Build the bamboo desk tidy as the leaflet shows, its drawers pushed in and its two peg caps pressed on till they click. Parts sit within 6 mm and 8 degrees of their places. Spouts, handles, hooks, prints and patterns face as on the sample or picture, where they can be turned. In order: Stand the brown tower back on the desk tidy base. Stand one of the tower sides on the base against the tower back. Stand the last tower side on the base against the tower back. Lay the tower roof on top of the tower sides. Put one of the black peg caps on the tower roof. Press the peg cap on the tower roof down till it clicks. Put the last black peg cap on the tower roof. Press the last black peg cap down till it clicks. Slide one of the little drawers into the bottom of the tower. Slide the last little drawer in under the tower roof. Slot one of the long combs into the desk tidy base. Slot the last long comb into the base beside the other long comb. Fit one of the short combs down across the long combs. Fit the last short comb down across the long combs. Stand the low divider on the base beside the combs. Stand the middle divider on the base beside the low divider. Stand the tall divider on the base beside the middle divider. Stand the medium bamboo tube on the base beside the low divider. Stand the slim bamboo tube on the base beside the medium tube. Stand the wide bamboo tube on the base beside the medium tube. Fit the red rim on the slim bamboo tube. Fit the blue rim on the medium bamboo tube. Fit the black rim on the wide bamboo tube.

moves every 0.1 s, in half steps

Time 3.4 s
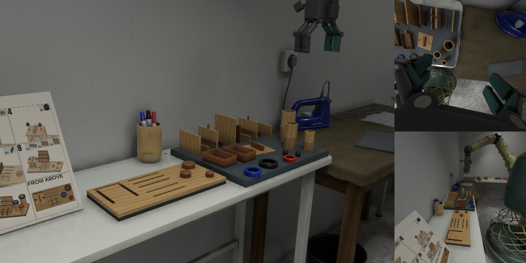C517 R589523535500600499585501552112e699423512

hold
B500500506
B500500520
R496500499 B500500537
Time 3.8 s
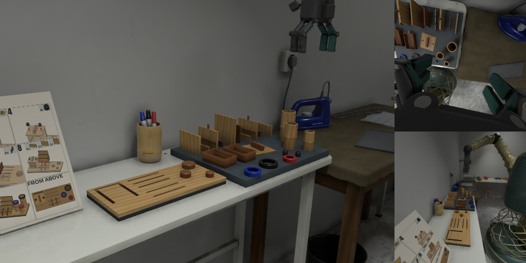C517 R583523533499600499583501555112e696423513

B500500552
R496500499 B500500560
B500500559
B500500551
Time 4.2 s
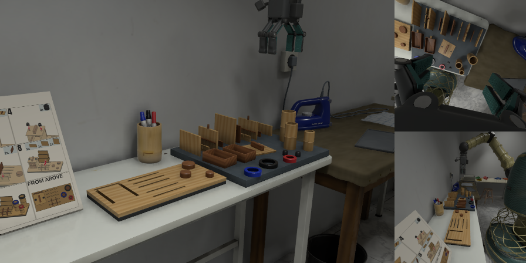C517 R557523522500600499573501569112e673423521

B500500538
B500500520
hold
R504498501
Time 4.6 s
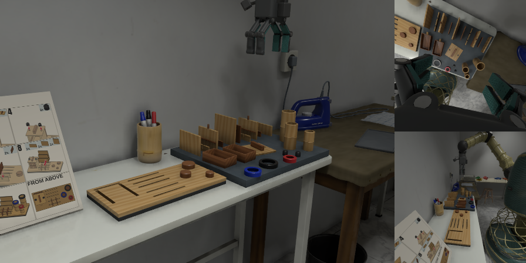C517 R550523517500600499569501572112e662423524

hold
hold
R500500490500504500500
R503502477500508500500
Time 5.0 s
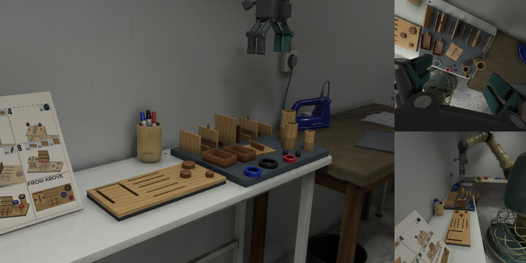C517 R551523516500600499571501571112e663422523

R506502461500512500500
R510504444502518500500
R511504427502524500500e492466461
R514506419500528500500e490466459
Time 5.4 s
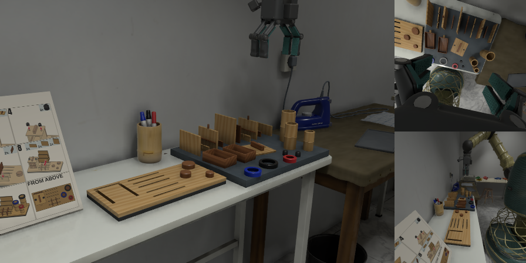C517 R553524503500600500580500559112e662417517

R513506425500526500500e490468459
R509504440500520500500
R506502457500514500500
R504500475498508500500
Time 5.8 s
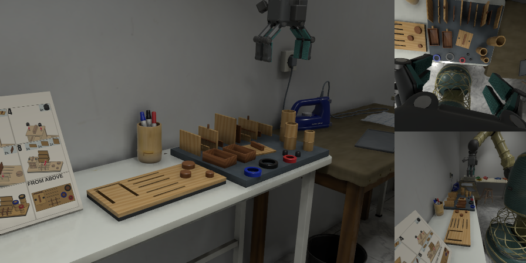C517 R554524492500600501588500548112e659410508

R502500490
hold
hold
hold
hold
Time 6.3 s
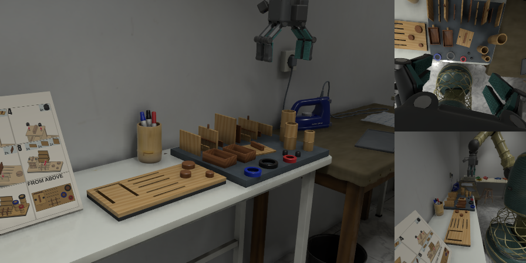C517 R555524491500600500588500547112e660410508

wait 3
R500500498
hold
R498498498
hold
R500500498
hold
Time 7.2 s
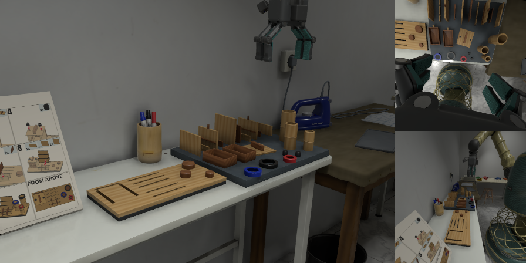C517 R554524491500600500588500547112e659410508

R500500500500500500460
R500500500500500500460
R500500500500500500460
R500500500500500500460
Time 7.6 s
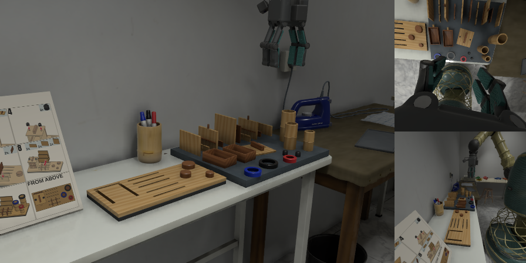C517 R554524491500600500588500547072e659410508

R500498500500500500460
R500498498500500500460
hold
hold
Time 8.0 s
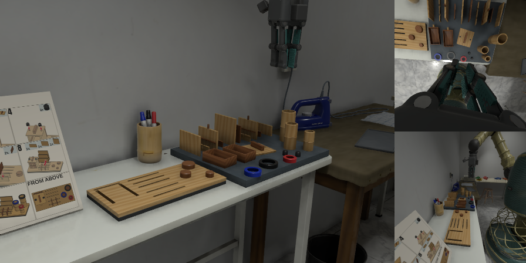C517 R554524491500600500588500547019e659410508

hold
R500500500
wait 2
R493508509
R487520520500498500500
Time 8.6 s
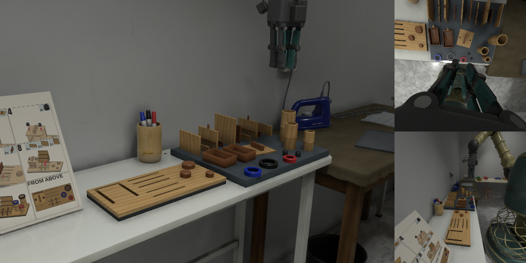C517 R554525492500600500588500547019e659410508

R475536538500494500500
R466548554500492500500e459530537
R459558565500490500500e452538546
R458562569500488500500e448542546
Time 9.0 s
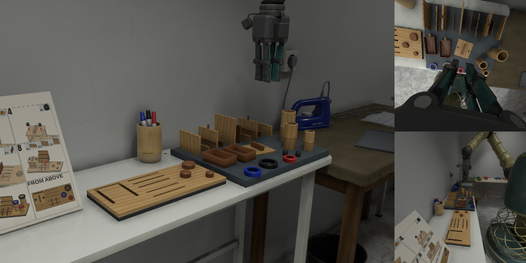C517 R546537504500600499585500553019e650416516

R458564569502488500500e448544544
R456564569502490502500e450546542
R454564570500490502500e451548540
R456564569500490502500e451550540
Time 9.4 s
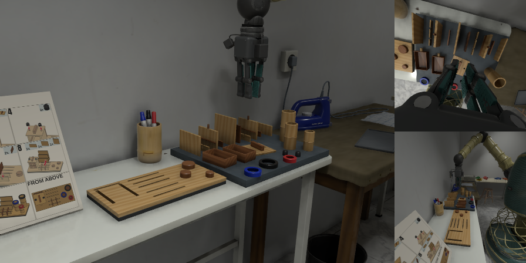C517 R537551519500600499580500560019e639426525

R459560565502490500500e457548535
R464552556502490502500
R474536540
R486520524500496502500
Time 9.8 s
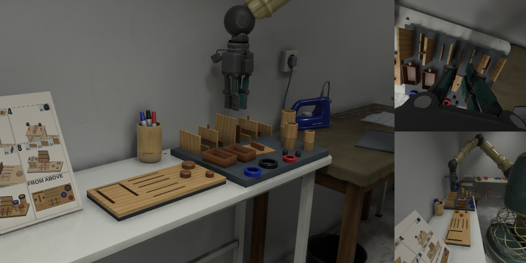C517 R530561530500600500577500564019e631436531

R494508511
hold
R500500498502500500500
R500498498
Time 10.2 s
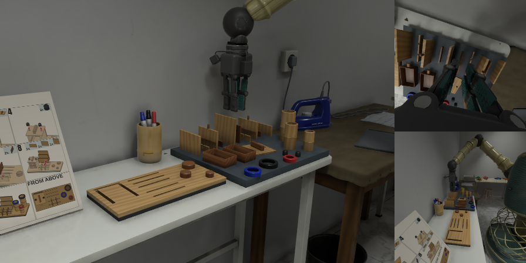C517 R530561531500600500576500565019e630437532

hold
hold
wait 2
R498510500
R498524502498500498500
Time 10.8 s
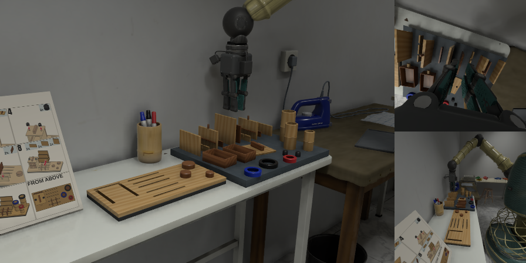C517 R530562531500600500576500565019e630437532

R498544502e484524515
R498556502e478528515
R498556500e477526512
R498548498
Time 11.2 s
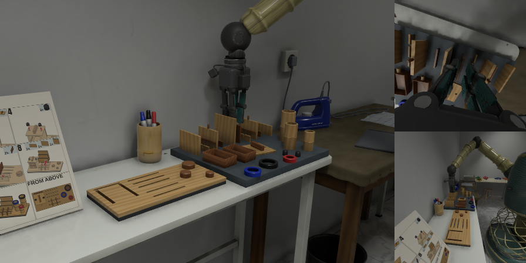C517 R530573531501600499576500565019e625442535

R500534498
R500522500
R502510500
hold
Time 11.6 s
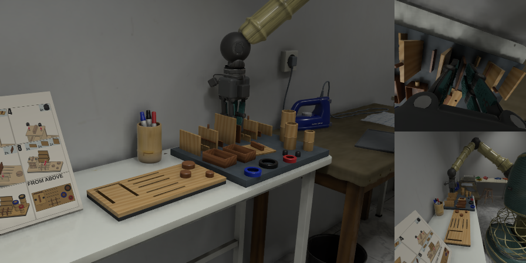C517 R530578531501600499576500565018e622444535

hold
hold
R498500500500500500481
hold
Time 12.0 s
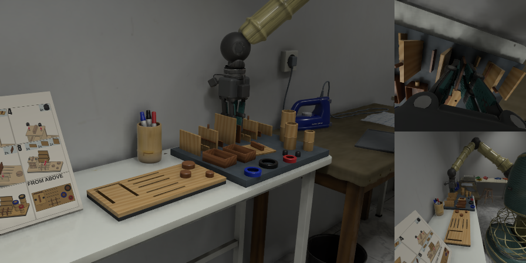C517 R530578531501600499576500565006e622444535

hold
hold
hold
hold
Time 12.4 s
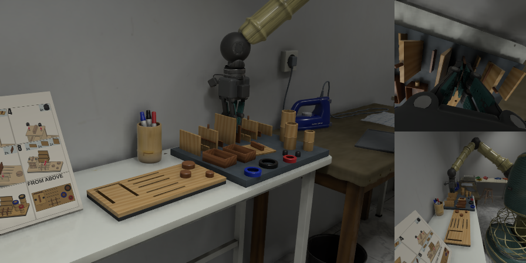C517 R530578531501600499576500565004e622444535

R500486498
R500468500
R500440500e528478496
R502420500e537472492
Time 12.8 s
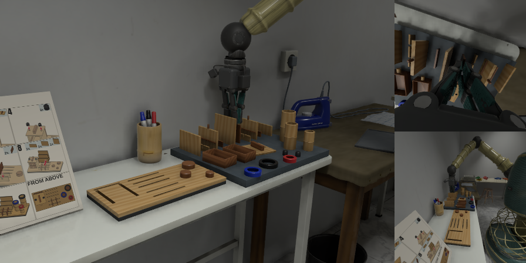C517 R530569531501600499576500565005e625441534

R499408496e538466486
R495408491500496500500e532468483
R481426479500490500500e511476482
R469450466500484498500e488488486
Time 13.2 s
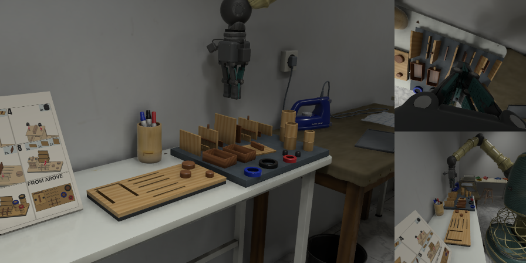C517 R527552528500600499573500569000e632435531

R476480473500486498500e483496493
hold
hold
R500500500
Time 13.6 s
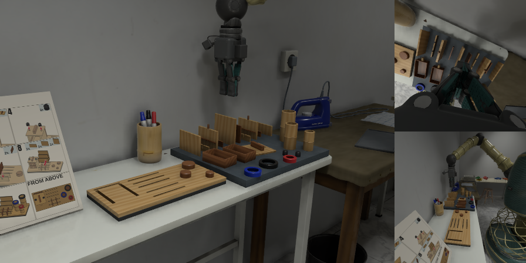C517 R525550526501600499570500572000e630434530

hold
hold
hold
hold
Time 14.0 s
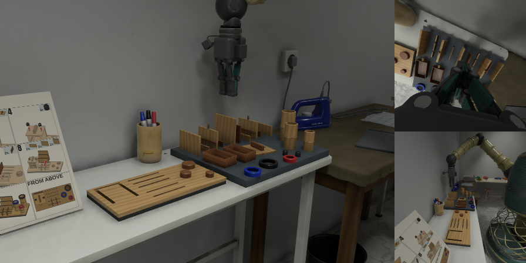C517 R525550526501600499570500572000e630434530

R507508505500504500518
R514520514500506500500
R522538523500510502500
R524548525502514502500
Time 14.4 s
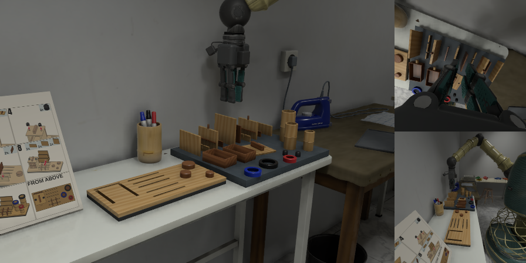C517 R528556529500600499574500567018e631435531

R517542518e500512510
R507530507500504500500
R502516502
hold
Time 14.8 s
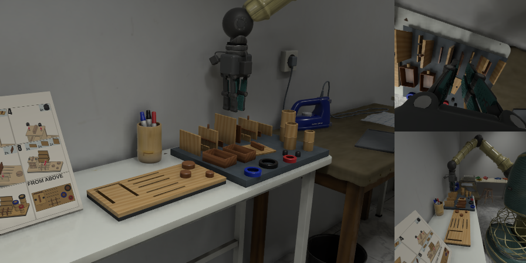C517 R530562531500600499576500565018e630437533

hold
R500500500
hold
hold
hold
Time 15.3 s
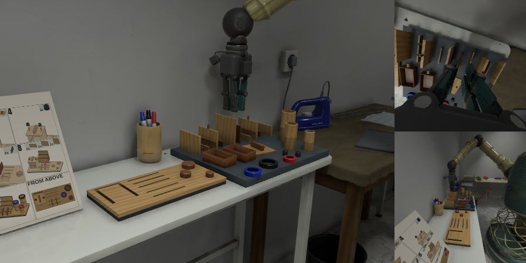C517 R530562531500600500576500565018e630437533

R500508500
R500522500
R498542500
R498556500500502498500e473524510
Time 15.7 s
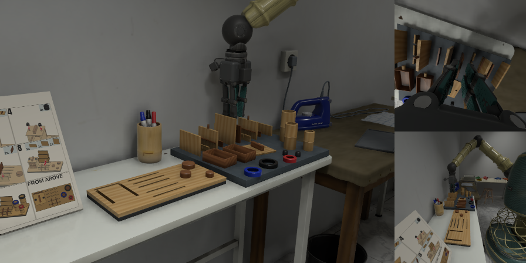C517 R530568531500600500576500565018e628439533

R498556500e476526512
R500548500
R500534500
R500522500
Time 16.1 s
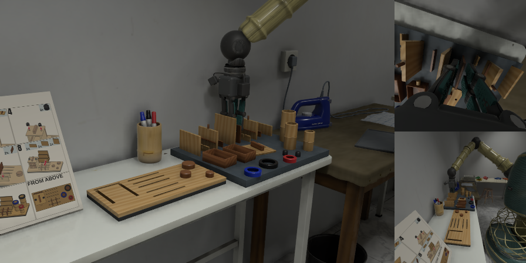C517 R530578531501600499577500564018e623444535

R500510500
hold
hold
R500498498500500500482
hold
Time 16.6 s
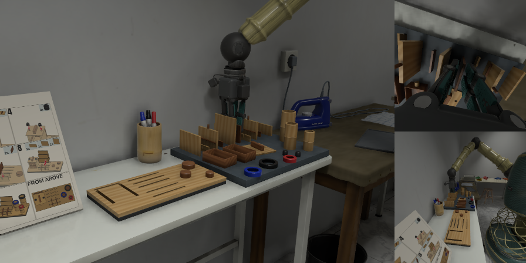C517 R530579531501600499577500564017e622444535

hold
hold
hold
hold
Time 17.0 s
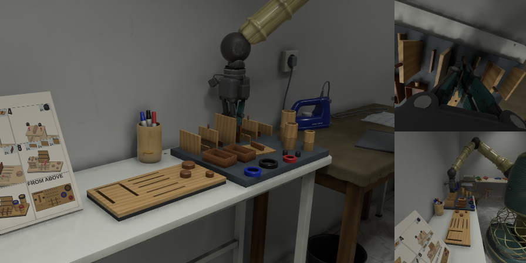C517 R530579531501600499577500564004e622444535

R500486500
R500468500
R500442500e529478493
R500420500e537472490
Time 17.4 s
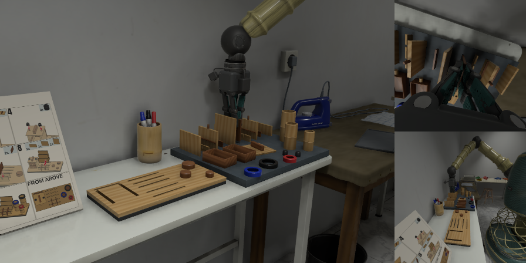C517 R530572531501600499577500564004e625441534

R498406498500498500500e540466486
R495406491500496500500e534466483
R483426478500490500500e512476484
R468452464500482500500e488486486
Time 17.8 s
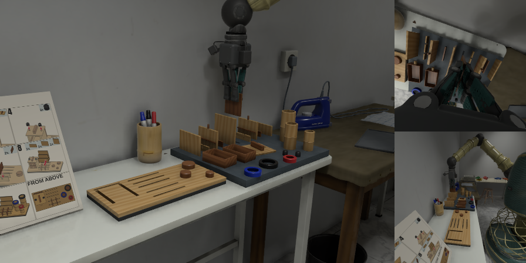C517 R528553529500600500574500567004e632434531

R454482448500474498500e462500488
R443502434500468500500e444510488
R439512430500464500500e436514490
R437512431500464500500e433516488
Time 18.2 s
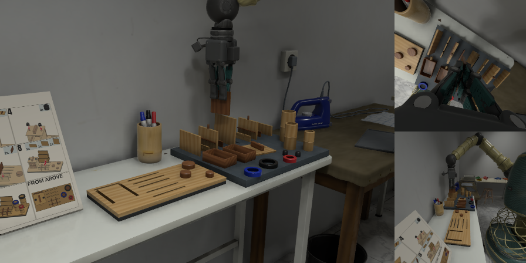C517 R517551517501600500557500582004e621435528

R439516428500464500500e433520486
R439516428500464502500e435522484
R439514430498464502500e437522483
R439514428498464502500e434524482
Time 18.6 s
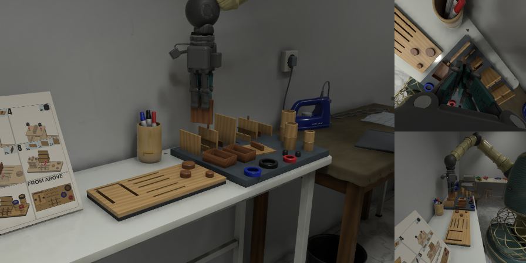C517 R505554503501600500536499593004e606440524

R437514429500464502500e434526480
R439516430500464500500
R439514430500464500500
R439514430498464500500e435530473
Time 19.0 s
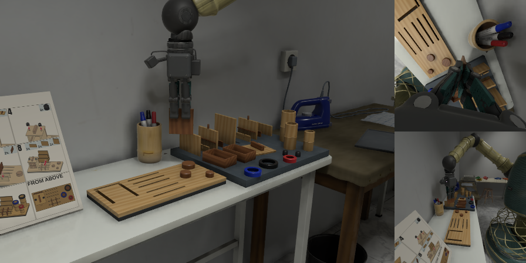C517 R490558486501600500506500600004e591445518

R439514428498464502500e438534475
R439514430500464502500e439536471
R439514430500464502500e438536465
R439514428500464502500e438536463
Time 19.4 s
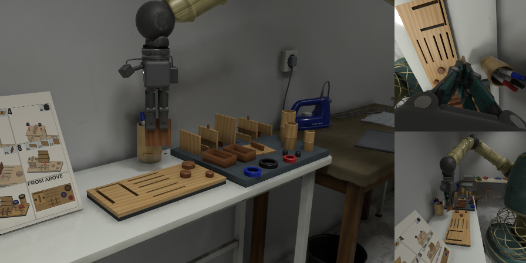C517 R476561471501600500479500598004e577453512

R439514428500464500500e439536461
R439516430500464500500e439540459
R439516430498464502500e443540456
R441516430498464502500e444540454
